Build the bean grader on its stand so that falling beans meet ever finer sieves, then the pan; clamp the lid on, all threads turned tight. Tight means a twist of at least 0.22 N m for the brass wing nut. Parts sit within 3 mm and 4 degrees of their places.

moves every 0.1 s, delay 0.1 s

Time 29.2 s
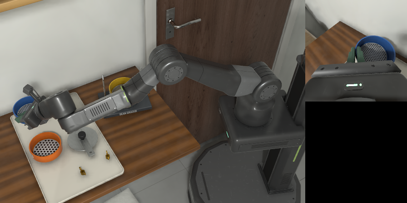C547 R380764479422558524529500596006e511708486

hold
R512492505500501500500
R525484510500502500500
R537474514500503500500
R542473516500504500500
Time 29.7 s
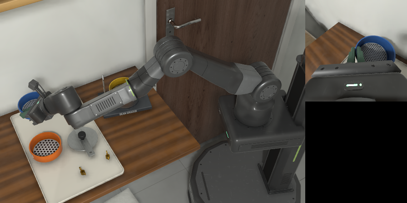C547 R385761480423558525531500595006e515700488

R544472516500504500500
R544472516500504499500
R544471516500505499500
R544471516500505500500
R544472516500505500500
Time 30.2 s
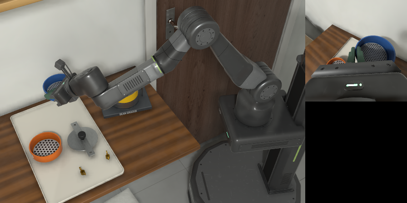C547 R410744490425558531539500592006e533678494

R544472516500504500500
R544473516501504499500
R546475517501505499500
R547480517500505500500
R549485518500504500500
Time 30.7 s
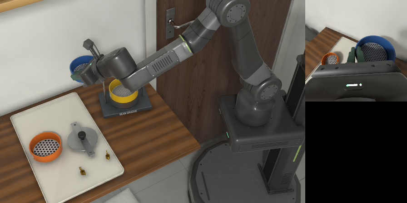C547 R434731499428558537546500589006e554663501

R550491519500504500500
R549499518500505500500
R540514515500504499500
R530529511500503499500
R516539506
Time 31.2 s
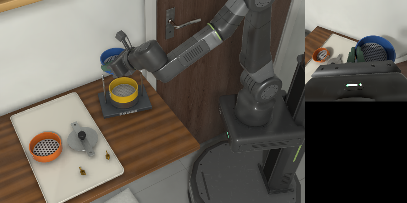C547 R458732508431558542552500585006e574655509

R506542502
R501544501
R501541500
R501532500
R501521500
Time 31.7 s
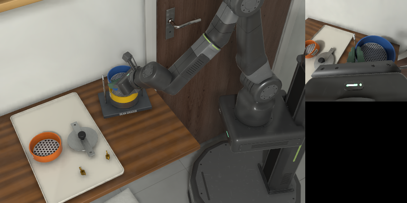C547 R460754509431558543553500585006e565658506

R501513500
R501509500
hold
hold
hold
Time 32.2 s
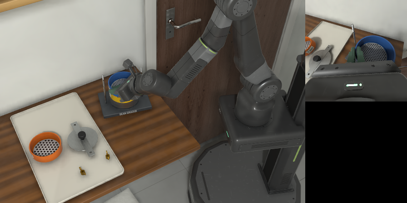C547 R460760509431559543553500585006e559660505

R501499501500500500518
hold
hold
hold
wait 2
R502492498
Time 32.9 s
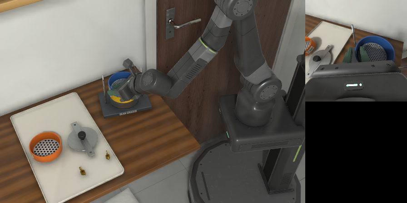C547 R460760509431559543553500585024e560660505

R504478496
R497472487500499500500
R484475474500498500500
R469485467500497500500
R458495471500496500500
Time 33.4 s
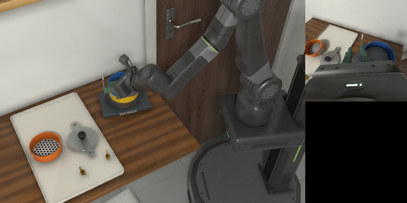C547 R456749501430559541551500586024e564659504

R455503474500496500500
R457508470500496501500
R461510465500496501500
R465512463500496501500
R467513462500496501500
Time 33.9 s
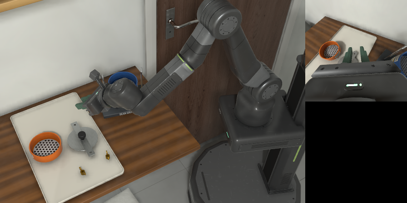C547 R433753483428559536545500589024e548668493

R467514461500496500500
R467514461500496500500
R467514461500496500500
R467514462500496501503
R467514461499496501500
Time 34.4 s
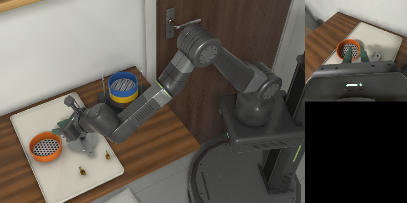C547 R415761462426559532539499592024e533684480

R470512464499496501500
R475510470500497500500
R484506480500498500500
R493502492
hold
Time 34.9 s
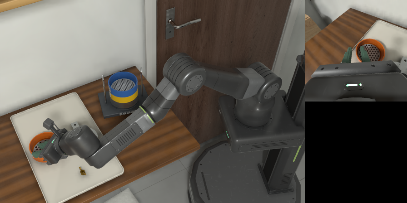C547 R402767445424559528534500594027e523702469

hold
R501499501
R497504503
R489512506
R487520507
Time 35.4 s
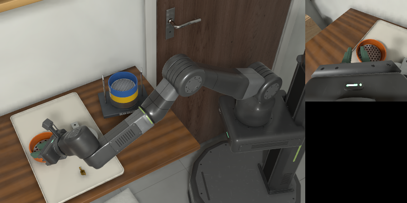C547 R401768446424559527534500594027e522703469

R492523504
R498518502
R500511501
R501505501
hold
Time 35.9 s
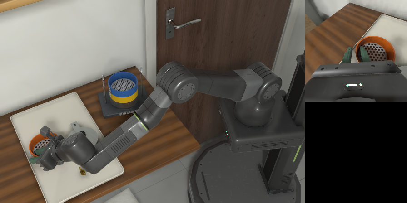C547 R397778447424559528534500594027e518710469

hold
R501499501500500500473
hold
hold
hold
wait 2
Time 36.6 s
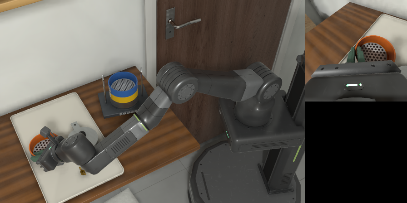C547 R397778447424559528534500594006e518711469

R501496502
R501484502
R501471501
R501465500
R501468501
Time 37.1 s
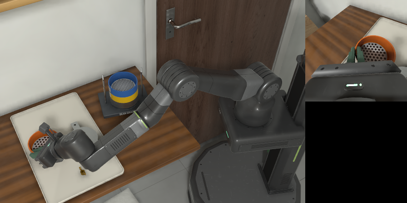C547 R397774448424559528534500594006e519708469

R501480501
hold
hold
hold
R511490511500501501500
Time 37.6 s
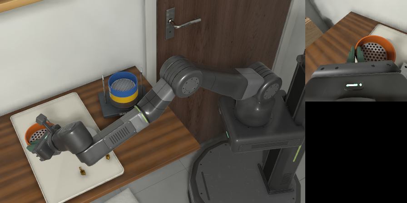C547 R397764447424559528534500594006e521705470

R521482521500502501500
R530475529500503500500
R533474532500503499500
R535471534500503500500
R535471534500504500500
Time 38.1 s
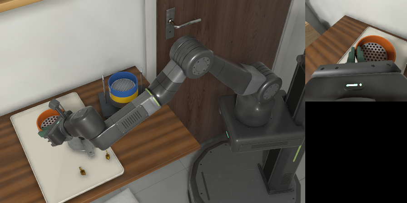C547 R406756456424558530537500593006e530689477

R535472534500504499500
R535472534500504499500
R536471534500504500500
R536472534500504500500
R536474534500504500500
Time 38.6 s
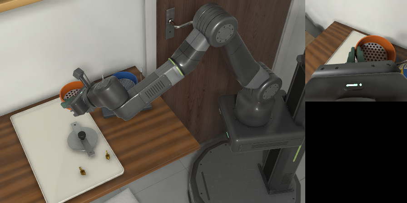C547 R427740476427558535543500590006e547670490

R536476535501504500500
R538480536501504499500
R539485537500504499500
R540493537500504500500
R538502536500504500500
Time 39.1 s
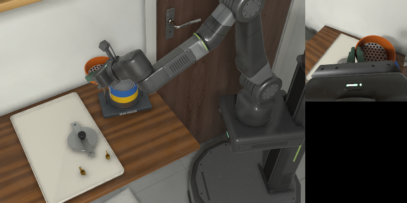C547 R444729494429558540549500587006e566658503

R530517529
R521532520500502500500
R511541511
R504542503
R501534500
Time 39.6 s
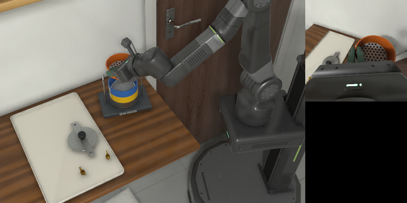C547 R460740509431558543553500585006e572656508

R501523500
R501514500
R501509500
R501504501
hold
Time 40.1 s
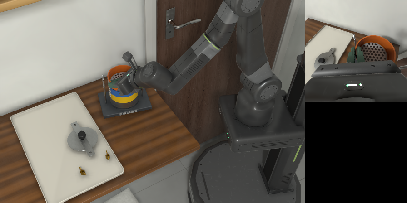C547 R460752509431558543553500585006e565658506

hold
R500499500
hold
hold
R501499500500500500518
hold
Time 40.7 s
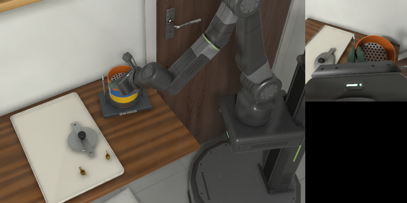C547 R460753509431558543553500585006e564658506

hold
hold
R502492499
R504479497500501500500
R499469492499506499504
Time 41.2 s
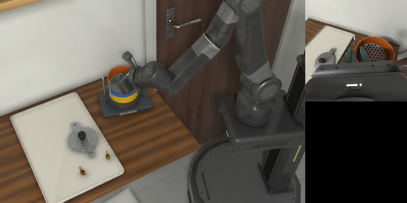C547 R461750509431558543553500585024e565658506

R488468483498515497500
R479478473496523495504
R475496465495527494500
R476512463494528495504
R478524465494527496500
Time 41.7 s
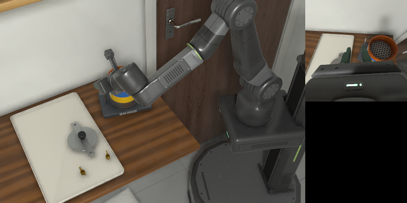C547 R453740498451565558576500565032e558663496

R480529467495525497504
R481531468495524498500
R481531468494524499503
R480531467494523500500
R482529469494521500503
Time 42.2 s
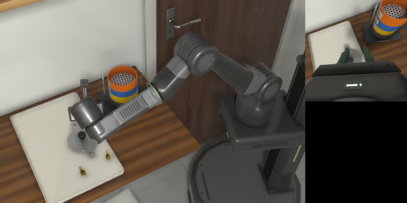C547 R441757477489575566598500518043e531688476

R485525474495518500500
R490516484496513501500
R496506494
R500499500
R501498501
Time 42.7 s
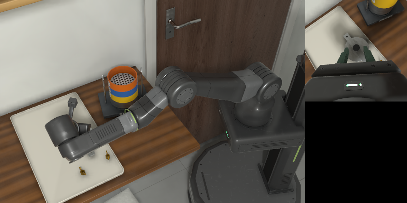C547 R435767467504579562600500494046e517714467

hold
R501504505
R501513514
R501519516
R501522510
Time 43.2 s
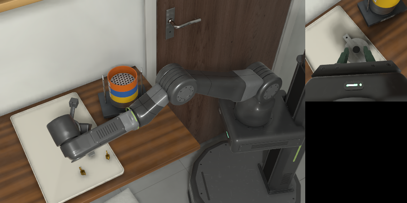C547 R435771470503579562600500494046e517712468

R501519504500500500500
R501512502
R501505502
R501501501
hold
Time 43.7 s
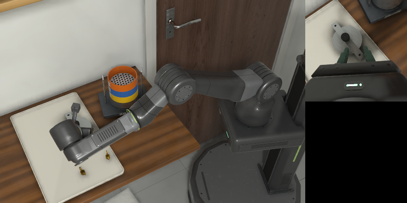C547 R435778472503579562600500494046e516713469

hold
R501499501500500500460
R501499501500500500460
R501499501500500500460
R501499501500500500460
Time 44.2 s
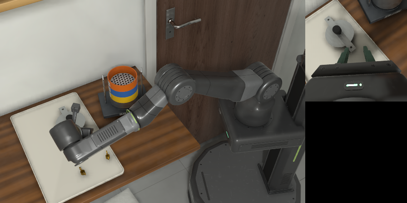C547 R435778472504579562600500494034e516713469

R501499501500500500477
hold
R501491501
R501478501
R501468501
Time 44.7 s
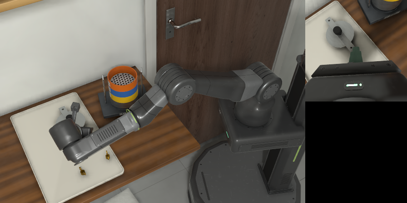C547 R435777472504578562600500494000e516713469

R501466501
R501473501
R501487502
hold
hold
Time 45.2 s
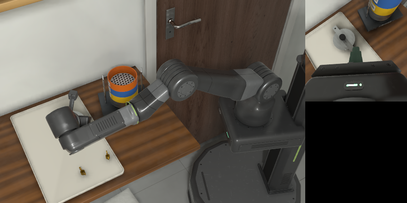C547 R435764472504579562600500494000e518709470

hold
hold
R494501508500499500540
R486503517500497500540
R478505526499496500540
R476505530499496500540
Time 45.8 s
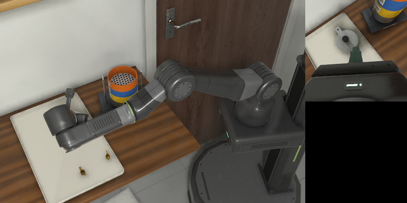C547 R431765476502578562600500497001e516711472

R478505527500496500534
R483504521500497501500
R491501512500498501500
hold
hold
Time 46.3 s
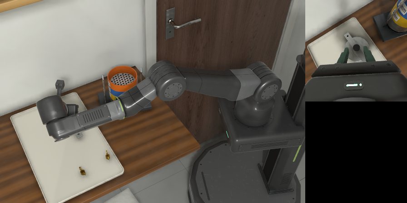C547 R421767487499579561600500502046e510717477

hold
R501508509
R501517517
R501522515
R501522507
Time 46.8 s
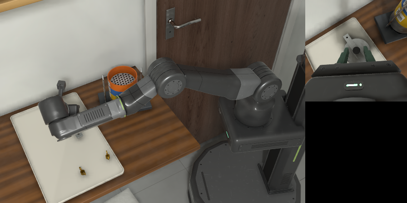C547 R421772491499579562600500502046e510715479

R501516502
R501508501
R501502501
hold
hold
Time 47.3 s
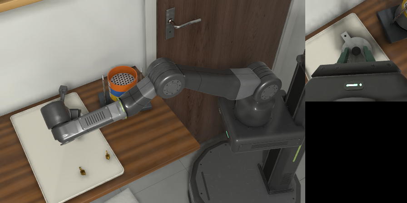C547 R421778492498579562600500502046e509716479

R501499501500500500460
R501499501500500500460
R501499501500500500460
R501499501500500500460
R501499500500500500473
hold
R501492501
R501478501
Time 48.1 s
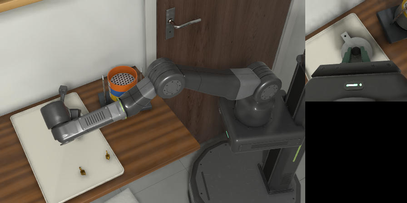C547 R421778492499579562600500502027e509716479

R501467501
R501464501
R501473501
R501487501
hold
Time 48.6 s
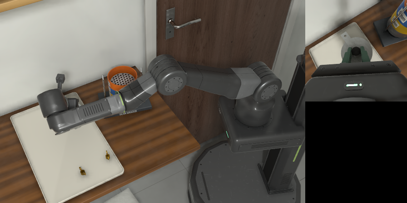C547 R421764492499579562600500502027e511713480

hold
hold
R501499500
R504493502500497500500
R509482506500490500500
R515470510500484500500
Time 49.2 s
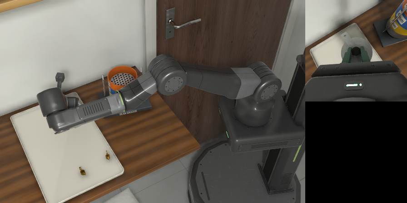C547 R422763492498579562600500504027e511711480

R519462512499480501500
R521459513499477500500
R523458513500476500500
R525461514500476500500
R528465516500475500500
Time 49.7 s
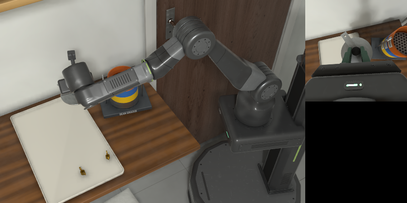C547 R431744498475579556591500541027e533680490

R533472519500474500500
R537479520500474500500
R539486520500475500500
R541493521500475500500
R542499521500476499500
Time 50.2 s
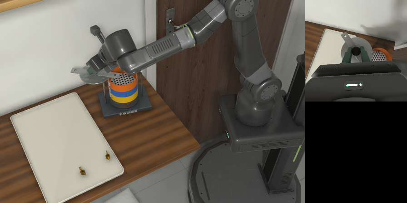C547 R447731507453579540565500576027e563659505

R542503521500477499500
R535509517500481500500
R524517512500487500500
R512518506500493499500
R505509502
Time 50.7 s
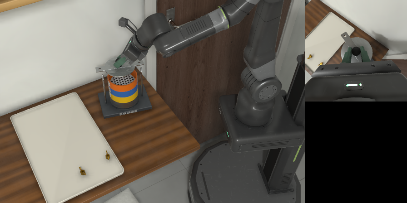C547 R468735518440578517527500596027e586652516

hold
hold
R500499500
hold
hold
R500500500
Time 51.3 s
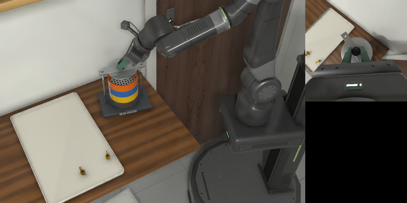C547 R469737518441579516525500597027e586652516

hold
hold
hold
R501503500
R501507500
R500508500
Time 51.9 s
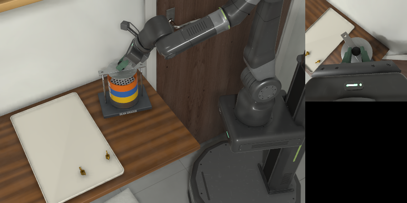C547 R469738518441579516526500597027e586652516

R500507500
R501507500
R501508500
R501509500
R501509500
